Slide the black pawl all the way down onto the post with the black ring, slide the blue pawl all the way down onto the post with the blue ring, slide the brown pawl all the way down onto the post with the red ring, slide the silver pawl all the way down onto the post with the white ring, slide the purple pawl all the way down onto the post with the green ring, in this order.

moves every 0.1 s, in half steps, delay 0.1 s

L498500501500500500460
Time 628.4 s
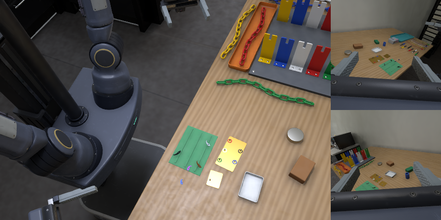C556 R453640282595507532531513406110e376592324 L502648426523513404404488476110e431594458

L496506484507506495460
L491514463518514491460
L485524441523520487460
L481530426524522486460
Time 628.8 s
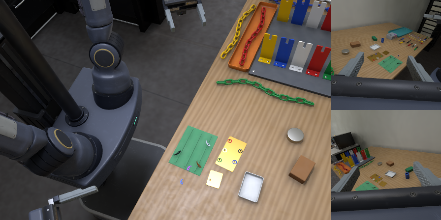C556 R453641282595507532531513406110e376592323 L501651418515522404401496484073e430594459

R498498501 L481536419524522486460
L480538418526522485460
L481540419526520485469
L481540419524520486500
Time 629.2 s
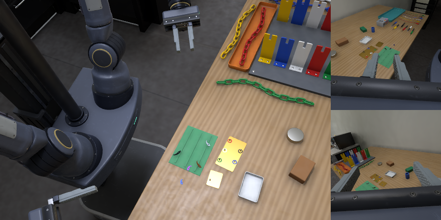C556 R453640282595507532531513406110e376592324 L496660398502542409400509503013e430594460

L479544420525522488500
L479544422525522488500
L480546424524520486500
R498500501 L480550424526522485500
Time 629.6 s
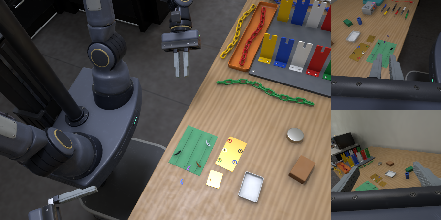C556 R453640282595507532531513406110e376592324 L493669383493556418403516519014e437594459

L482550428526522485500
L484552427524522486500
L483556431524520486500
L481560432524520486500
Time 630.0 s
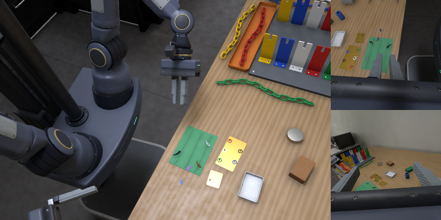C556 R453641282595507532531513406110e376592324 L489681367487572432410520539014e450594452

L483560436524520486500
L484562439524520486500
L483570442524522486500
L485572448524522486500
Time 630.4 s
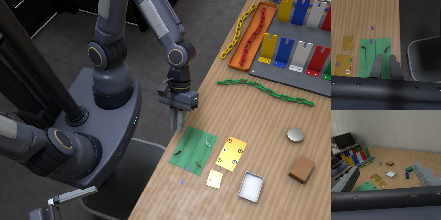C556 R453641282595507532531513406110e376592324 L486695353486585449420520556014e463596436

L487566456524522486500
L490552470524520484500
L494534485519514488500
L496514495509506494500
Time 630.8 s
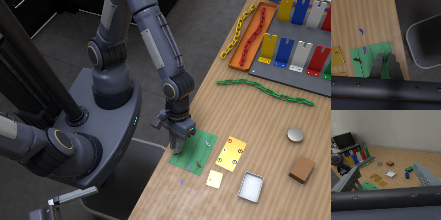C556 R453641281595507532531514406110e376592324 L484707345488594467432516571014e466599418

hold
L500498504
hold
hold
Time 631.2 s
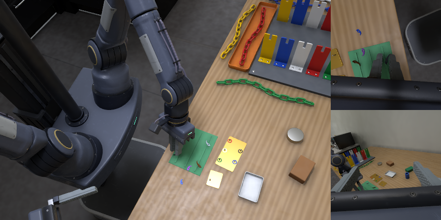C556 R453641281595507532531513406110e376592324 L484707346488594467431517571014e466599417

hold
L497498503
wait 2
L499498503500502500496
L499504503500504500500
L501512504502506499500
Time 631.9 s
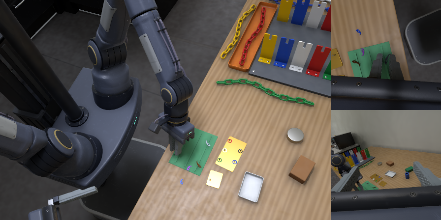C556 R453641281595507532531514406110e376592324 L484707346488594467432517572014e467599417

L501518504502508499500
L500518504500506500500
L499514503500504500500
L499510503
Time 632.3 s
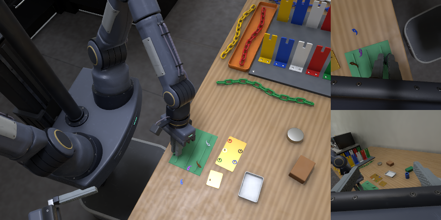C556 R453641281595507532531514406110e376592324 L484711346487594469436516575009e469601415

L499506503
L499504503
L498504501
L498504501
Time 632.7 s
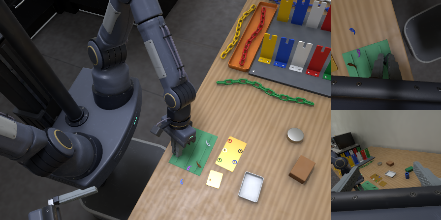C556 R453641281595507532531513406110e376592324 L484712346487594469436516575009e470601415

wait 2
L498500501
L496496501
hold
L499500503
L499500503500500500503
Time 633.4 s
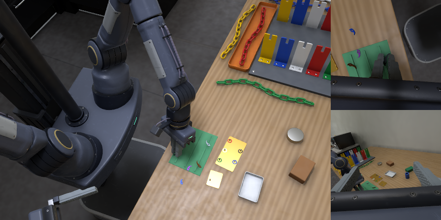C556 R453641281595507532531514406110e376592324 L484712346487594469436516575009e470601415

L499500503499500498503
L499500503499500498503
L499500503500500500503
L498500501500500500495
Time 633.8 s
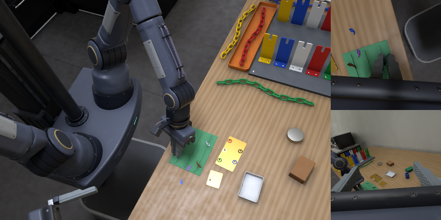C556 R453641281595507532531513406110e376592324 L484712346487594469436516575012e469601415

hold
hold
hold
L499500503
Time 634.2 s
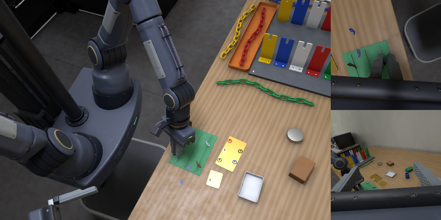C556 R453641281595507532531513406110e376592324 L484712346487594468436517575006e469601415

hold
hold
hold
L499488503501494502500
L504478500500486504500
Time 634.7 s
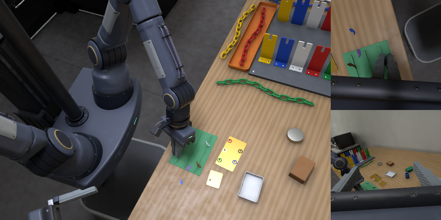C556 R453641281595507532531514406110e376592324 L484712346487594469436516575006e469601415

L525474498500478506500
L551476497501472508500
L571480495501468508500
L582488495501466508500
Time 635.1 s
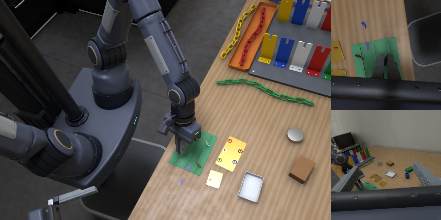C556 R453641281595507532531513406110e376592324 L494707345488594467421511560006e469601415

L588494495501464508500
L587498495501466508500
L589500496501466508500
L585502496500468506500
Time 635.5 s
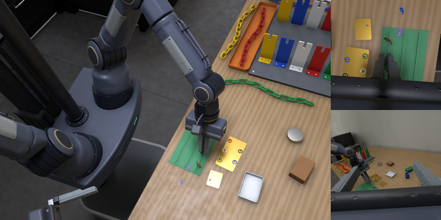C556 R453641281595507532531514406110e376592324 L513706344491593465407505537006e475606411

L572502497500466506500
L551502499500470506500
L528500500500480504500
L507500501
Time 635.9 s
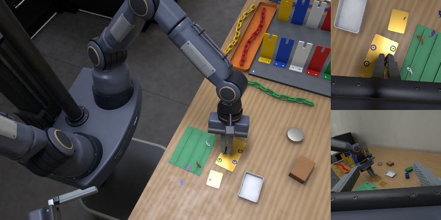C556 R453641281595507532531514406110e376592324 L525707343493593464402500517006e479610408

hold
hold
L531500503
L557504503
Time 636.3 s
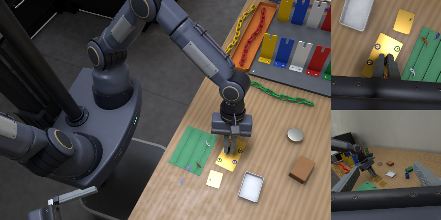C556 R453641281595507532531513406110e376592324 L526707343494593464401500517006e481611407

L546508503
L520506503
L505504502
L501502502
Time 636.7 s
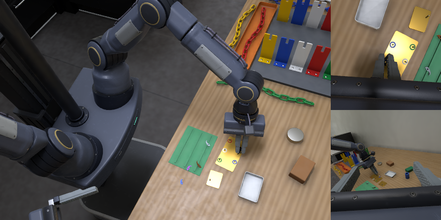C556 R453641281595507532531513406110e376592324 L534708343494593464401500517006e484615406

L498504501
L498504501
L499504503
L499504503
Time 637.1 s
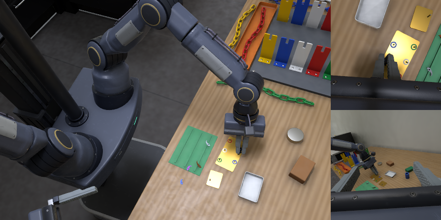C556 R453641281595507532531513406110e376592324 L534710343494593464401500517006e485615406

L499504503
L498504501
hold
hold
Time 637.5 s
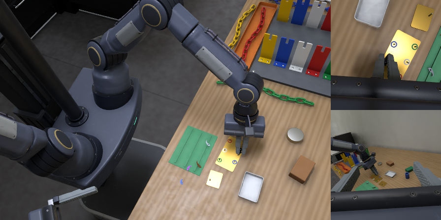C556 R453641281595507532531513406110e376592324 L534711343494593464401500517006e485616406

hold
L499502503
L499508503
L499508503
L498504501500500500507
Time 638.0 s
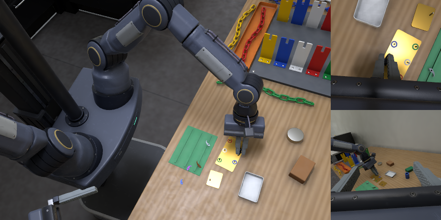C556 R453641281595507532531513406110e376592324 L534712343494593464401500517006e485616406

hold
hold
L499500503
hold
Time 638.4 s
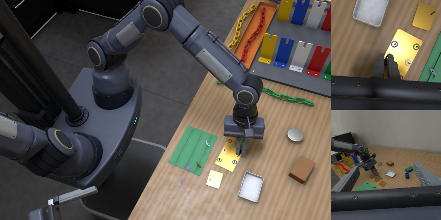C556 R453641281595507532531513406110e376592324 L534712343494593464401500517013e485616405

hold
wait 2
L499482503
L494466500
L474466489500496500500
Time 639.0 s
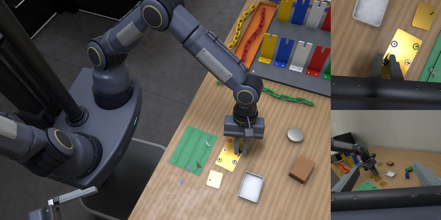C556 R453641281595507532531514406110e376592324 L534710343494593464401500517013e484615406

L448478478500492500500
L431486467500490500500
L420490463500488500500
L416494463500488500500
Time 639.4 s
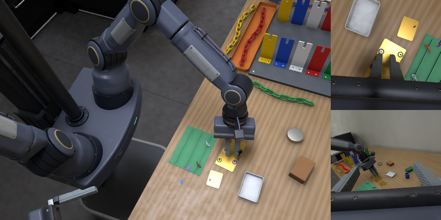C556 R453641281595507532531513406110e376592324 L521706337496593464400500510013e475609404

L416496463500488500500
L416500463500488500500
L415504461497488499500
L415508461497488499500
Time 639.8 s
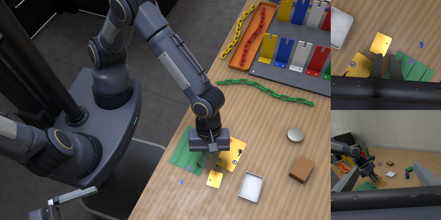C556 R453641281595507532531514406110e376592324 L505706329499593463400500502013e464604399

L419512464500488500500
L433516473500490500500
L452516483500494500500
L475510491
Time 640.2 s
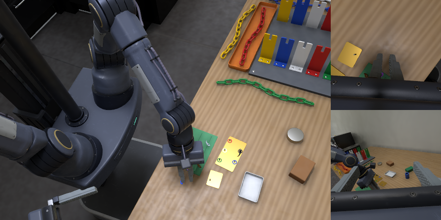C556 R453641281595507532531514406110e376592324 L488709321503593463400501493013e455603393

hold
hold
L499498503
hold
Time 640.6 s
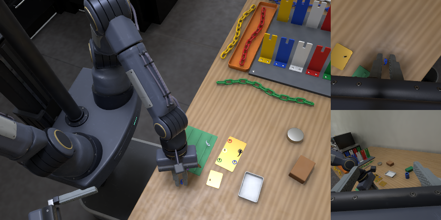C556 R453641281595507532531514406110e376592324 L487710320503593463400500493013e455603392

L497506503498496501500
L499514503498494501500
L499514503
L499510503
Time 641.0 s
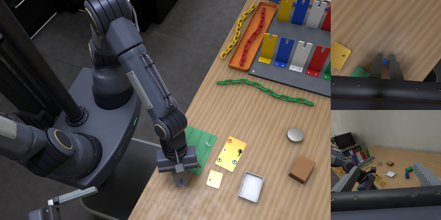C556 R453641281595507532531514406110e376592324 L487712320503593463400500490013e456604391

L499506503
L499504503
hold
L499502503500500500494
hold
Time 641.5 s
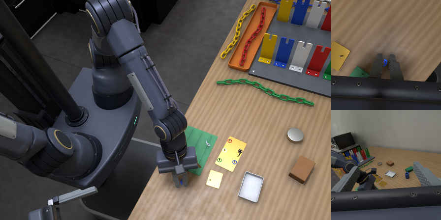C556 R453641281595507532531513406110e376592324 L487713320504593462400500491013e456604391

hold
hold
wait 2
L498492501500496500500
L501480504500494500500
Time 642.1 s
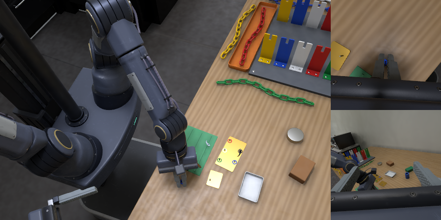C556 R453641281595507532531514406110e376592324 L487713320504593463401500489006e455604391

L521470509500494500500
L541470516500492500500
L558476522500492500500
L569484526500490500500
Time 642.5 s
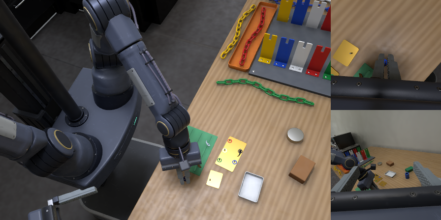C556 R453641281595507532531513406110e376592324 L493708322506593463401500485007e456603394

L571490527500490500500
L574494528499490498500e536510514
L574498528499490498500
L569502526500490500500
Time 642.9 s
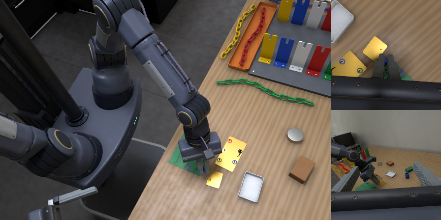C556 R453641281595507532531514406110e376592324 L511706329509593463403500477006e463605396

L559504524500492500500
L543502517500494500500
L524500512
hold
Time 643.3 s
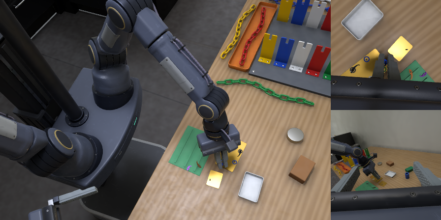C556 R453641281595507532531513406110e376592324 L521707332510593464404500472006e468607397

hold
hold
L530500510
L554504517
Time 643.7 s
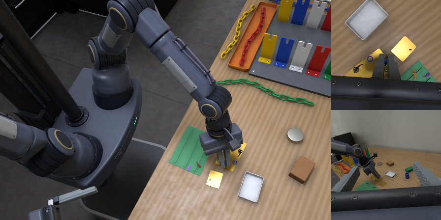C556 R453641281595507532531513406110e376592324 L523707333511593464404500472006e469608397

L545506516
L518506508
L503504503
L499504503
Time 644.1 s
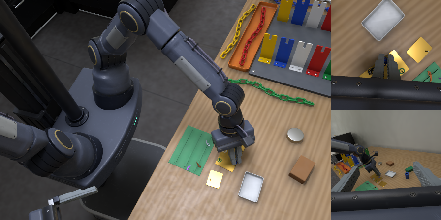C556 R453641281595507532531513406110e376592324 L530709335510593464404500472006e473611397

L499504503
L498504501
L498502501
L499502503
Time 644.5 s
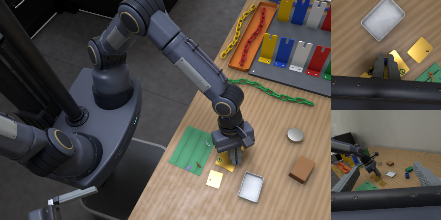C556 R453641281595507532531514406110e376592324 L530710335510593464404500472006e474611397

L499504503
L499504503
L499502503
hold
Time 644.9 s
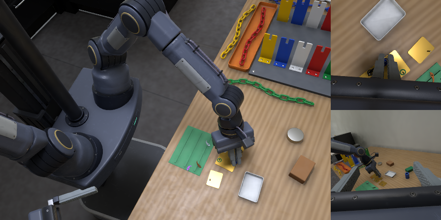C556 R453641281595507532531514406110e376592324 L530711335511593464404500472006e474611397

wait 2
L499504503
L499508503
L498508501
L498504501500500500507
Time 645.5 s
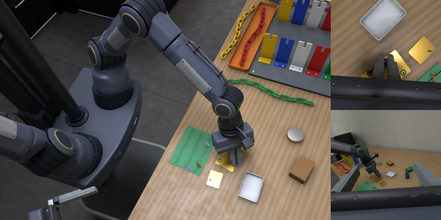C556 R453641281595507532531514406110e376592324 L530712335510593464404500472006e474612396

hold
L499500503
hold
hold
